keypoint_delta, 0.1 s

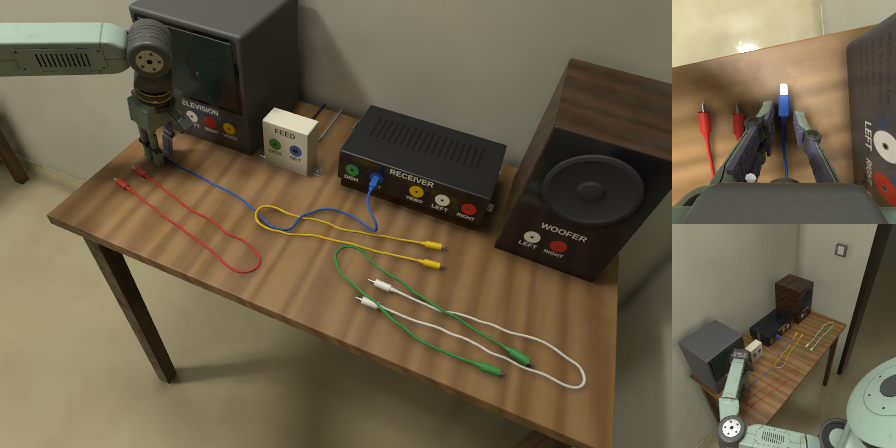R -322 645 753, -17 98 11, 57 0 82, 24. Base. Camera 1447, 5 75 66, 100 -6 0

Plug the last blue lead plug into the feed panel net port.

R500503500513500520487500481 B500500500
